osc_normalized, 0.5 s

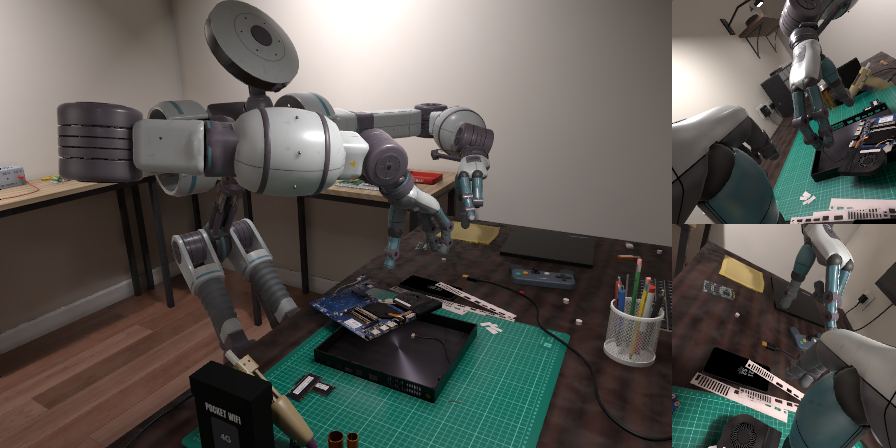R 655 67 901, 0 1 -100, 3 100 1, 119, tips 21 -14 152, 30 130 154, 6 130 155. L 634 273 928, 28 -32 -91, -60 68 -42, 83, tips 21 14 152, 22 -125 154, 8 -55 93. Base. Camera 1281 -628 1273, -75 59 -31, 62 78 -3

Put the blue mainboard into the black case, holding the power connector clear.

[0.015, -0.013, -0.020, 0.000, -0.008, 0.010, -1.00, 0.000, 0.000, 0.000, 0.000, 0.000, 0.000, 0.000, 0.000, 0.000, 0.000, 0.000, 0.000, 0.000, 0.000, 0.000, -0.40, 0.000, 0.000, 0.000, 0.000, 0.000, 0.000, 0.000, 0.000, 0.000, 0.000, 0.000, 0.000]
